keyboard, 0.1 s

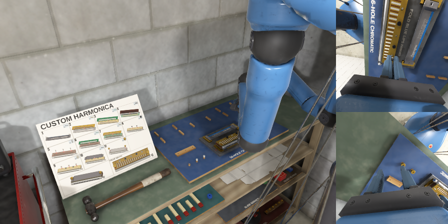R 494 663 1099, 0 100 -1, -22 -1 -98, 47. L 317 668 979, 0 100 0, -53 0 85, 7. Base. Camera 757, -2 51 86, 100 5 0

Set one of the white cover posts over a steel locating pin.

R> d7 w5 q9 L> x2
